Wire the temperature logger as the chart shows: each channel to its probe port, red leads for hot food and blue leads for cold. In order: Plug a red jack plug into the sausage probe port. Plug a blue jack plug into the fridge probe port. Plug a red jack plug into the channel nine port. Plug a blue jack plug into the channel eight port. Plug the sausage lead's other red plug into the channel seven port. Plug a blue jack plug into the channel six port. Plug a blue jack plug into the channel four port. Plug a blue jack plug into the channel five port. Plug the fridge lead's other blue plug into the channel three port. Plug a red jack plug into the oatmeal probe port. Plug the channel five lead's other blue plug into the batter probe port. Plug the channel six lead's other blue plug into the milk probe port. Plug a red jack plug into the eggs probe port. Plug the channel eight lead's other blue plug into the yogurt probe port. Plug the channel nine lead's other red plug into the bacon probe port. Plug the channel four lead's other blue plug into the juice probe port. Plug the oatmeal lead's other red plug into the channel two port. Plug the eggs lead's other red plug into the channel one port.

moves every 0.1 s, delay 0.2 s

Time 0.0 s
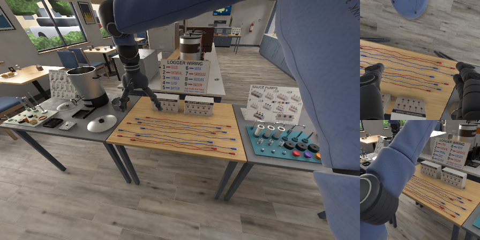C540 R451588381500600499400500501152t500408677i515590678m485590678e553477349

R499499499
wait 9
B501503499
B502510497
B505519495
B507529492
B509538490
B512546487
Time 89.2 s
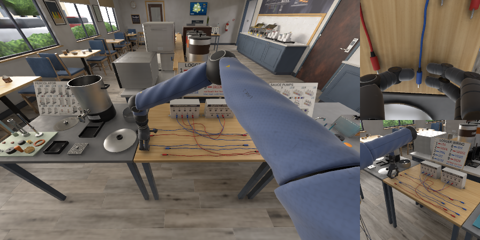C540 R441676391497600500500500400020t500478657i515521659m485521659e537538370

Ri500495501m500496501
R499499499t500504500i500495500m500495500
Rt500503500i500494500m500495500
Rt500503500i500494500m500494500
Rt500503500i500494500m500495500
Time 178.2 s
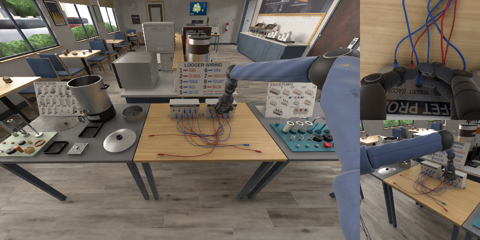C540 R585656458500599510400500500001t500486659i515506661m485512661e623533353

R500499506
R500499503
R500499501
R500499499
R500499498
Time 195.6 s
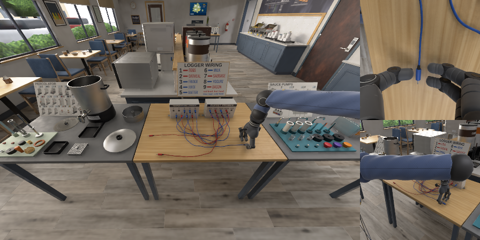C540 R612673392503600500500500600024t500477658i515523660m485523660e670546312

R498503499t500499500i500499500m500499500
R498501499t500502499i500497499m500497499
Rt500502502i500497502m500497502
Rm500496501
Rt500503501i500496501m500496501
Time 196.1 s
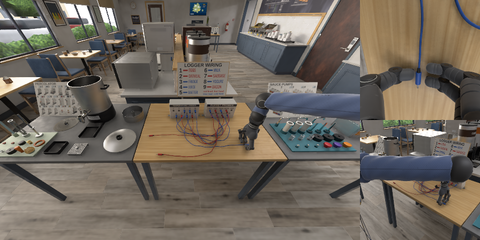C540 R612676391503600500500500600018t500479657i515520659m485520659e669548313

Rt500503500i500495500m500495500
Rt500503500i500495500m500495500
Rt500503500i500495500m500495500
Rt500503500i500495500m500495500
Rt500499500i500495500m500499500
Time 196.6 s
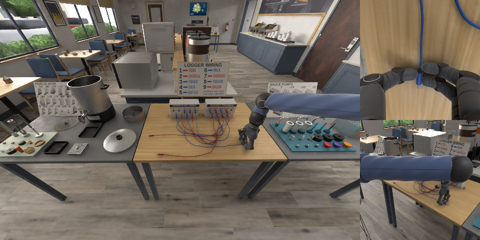C540 R612676391503600500500500600007t500484658i515514660m485514660e669548313

Rt500498500i500495500m500501500
Ri500494500
Ri500494500
Rt500502499i500499499m500499499
Rt500505498i500498498m500496498
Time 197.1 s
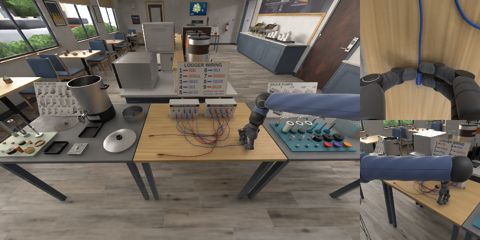C540 R612676391503600500500500600005t500483659i515507661m485513660e669548313

hold
hold
R499489499
R499478502500498500500
R498469512500491500500i500497498e496486504
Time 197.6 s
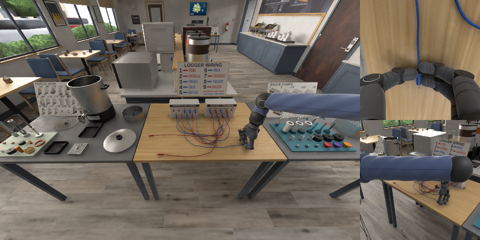C540 R612676391503600500500500600003t500484658i515507660m485512660e669548313

R497466522500484499500e490483512
R496467529500475499500t500505498i500496498m500496499e486482516
R497472531500468499500m500496498
R497474531500466499500t500506497i500495497m500495498
R497474532501465499500t500507497i500494497
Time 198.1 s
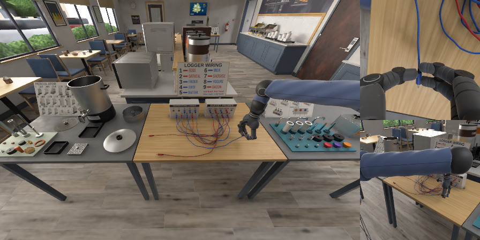C540 R611660402503600501470500595002t500484659i515507661m485512660e667540316

R496477533501465499500m500494497e482484518
R496479534501466499500t500507496i500493496
R495481536501465498500
R495486537500465499500t500509495i500492495m500492496
R495492538500465499500e473494525
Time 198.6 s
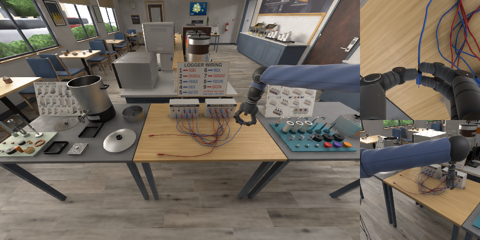C540 R610649420502600504418500558002t500485659i515507661m485512660e658531325

R496498539501467499500e471496526
R496505541501474499500e468503528
R495510542501482499500t500510494i500491494m500491495e465510530
R497515535501491499500e469514526
R498516527t500511493i500490494m500490495
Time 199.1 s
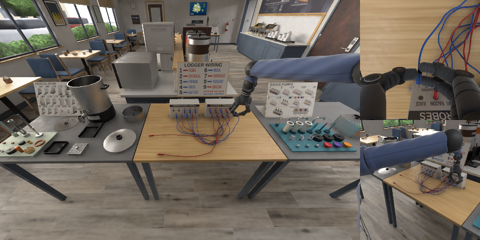C540 R608648442500600504400500504002t500485659i515507661m485512660e642528338

R500512517
R500508510
R499503504t500513492i500489493m500489494
hold
hold
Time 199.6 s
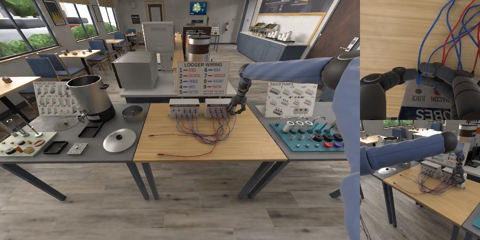C540 R608655454500600504400500499002t500485659i515507661m485512661e630533348

R499498499501500500500t500514492i500488493m500488494
hold
Rt500515491i500487492m500487493
hold
R499498500502501500500t500516490i500486491m500485492
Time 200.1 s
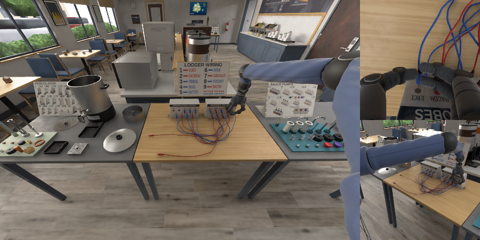C540 R608655454500600505400500499002t500485659i515507661m485512661e631534348

R499498502503501500500
R500498503t500517489i500485491
R499498503501500500500
R498499504t500518488i500485490m500484491
R499498504
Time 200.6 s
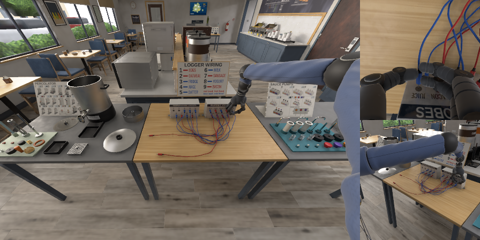C540 R608655456500600508400500500001t500485659i515507661m485512661e632534347

R499498503
R499499503
hold
hold
hold
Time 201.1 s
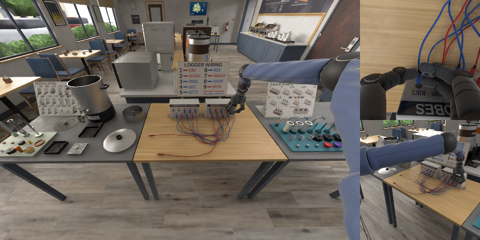C540 R608655458500600508400500500001t500485659i515507661m485512661e630534349

R499498503
R499498505
R499498505
R499498506
R499498507
R499498508
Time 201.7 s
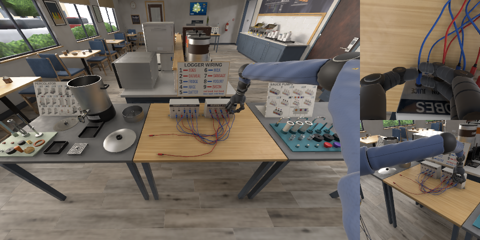C540 R608655459500600508400500500001t500485659i515507661m485512661e629535350

R499498504
R500498501
R500498499
R499498498
R499498499
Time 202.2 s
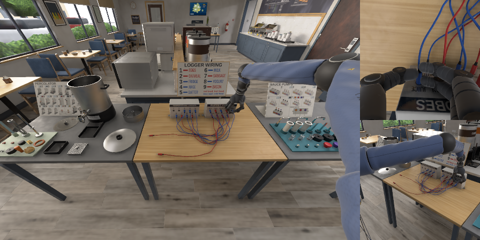C540 R608655460500600508400500500001t500485659i515507661m485512661e628536351

R499498502
R499498503t500517489i500486491m500485491
R499498502t500509494i500496495m500493495
R499498501t500499498i500507498m500503498
Rt500494499i500512499m500507499
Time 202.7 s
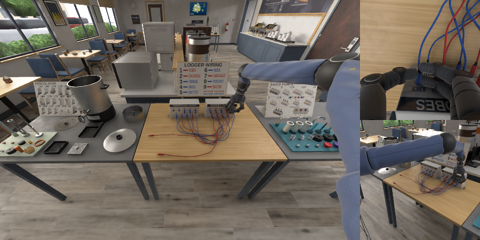C540 R608655460500600508400500500001t500485659i515507661m485512661e628535351

R499498500t500493501i500512500m500507500
Rt500495501i500508501
Ri500503500m500505501
R499493496t500498500i500502500m500507501
R499484492t500498500m500507501
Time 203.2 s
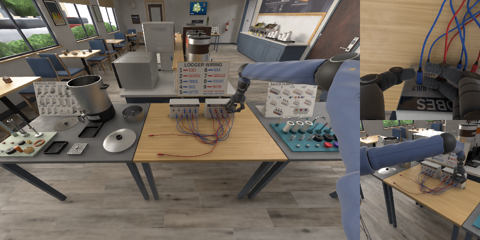C540 R608655460500600508400500500016t500479659i515519660m485517659e628535350

R494477483m500502500e509486492
R485477469e517484486
R472482462t500495500i500505500m500502500e518486484
R459489461499498500500m500503500
R448494464499493500500
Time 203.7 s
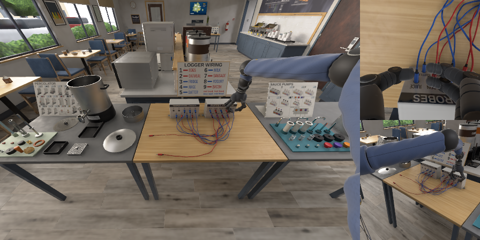C540 R605648453500600509400500500022t500478659i515521660m485523660e634529345

R445498467499487500500
R444499467498482500500e493495504
R444498467498479500500e488493507
R443499467499478500500e486493508
R443501467499477500500
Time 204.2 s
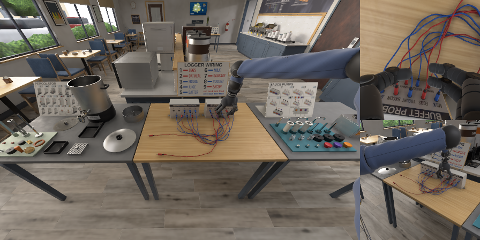C540 R579645434500600508402501483030t500473659i515526660m485526660e637524342

R444501468498477500500
R445502468498477500500
R444504468499478500500e477498514
R444505468499478500500e473497515
R444505468499477500500e471499516
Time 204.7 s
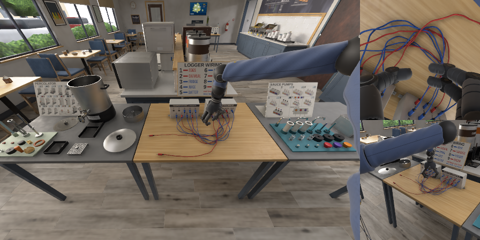C540 R550646417498600506418502443030t500473659i515526660m485526660e628520347

R445507468499477500500e468502517
R445508468499477500500e466502517
R445510468499478500500e464504517
R445510469499478500500e461505517
R446511469499478500500e458507517
